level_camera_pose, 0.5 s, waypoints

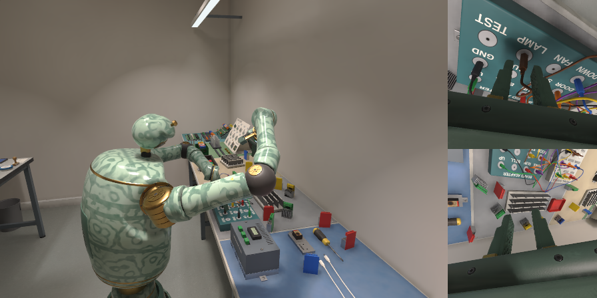R 138 344 1057, -4 86 52, -63 -42 65, 27. L -1 651 1185, 29 94 16, -48 -1 88, 27. Base. Camera 730, 0 28 96, 100 1 0
R534586514496586552437458565027 L500663546529594516452499588027 B500500500

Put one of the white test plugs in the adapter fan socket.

R529586524497586552437458565027 L502635551521597512490490599027
